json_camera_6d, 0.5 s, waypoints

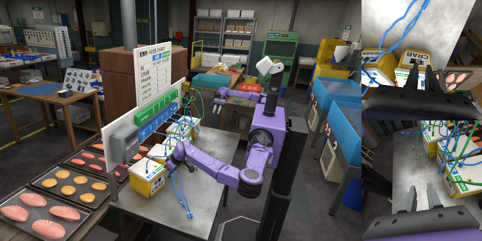R 287 -63 1790, -37 86 -35, -89 -22 40, 28. L -72 286 1159, -41 72 56, -54 30 -78, 20. Base. Camera 929, 3 -90 -43
{"right": {"position": [0.287, -0.063, 1.790], "rotation": [-0.265, -0.454, -0.851, -0.891, -0.222, 0.396], "gripper": 0.028}, "left": {"position": [-0.072, 0.286, 1.159], "rotation": [0.735, 0.624, -0.264, -0.540, 0.304, -0.785], "gripper": 0.020}, "base": [0.000, 0.000, 0.000]}

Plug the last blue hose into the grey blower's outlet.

{"right": {"position": [0.287, -0.063, 1.790], "rotation": [-0.263, -0.451, -0.853, -0.893, -0.221, 0.392], "gripper": 0.028}, "left": {"position": [0.007, 0.363, 1.140], "rotation": [0.524, 0.216, -0.824, -0.844, 0.264, -0.467], "gripper": 0.020}, "base": [0.000, 0.000, 0.000]}
